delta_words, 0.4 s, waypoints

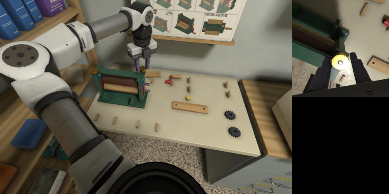R -15 409 518, 0 100 0, 87 0 49, 37. Base. Head 10 50. Camera 605, 0 76 65, 100 0 0

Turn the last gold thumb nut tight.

R right 0 ccw 51 B499500500 E499500
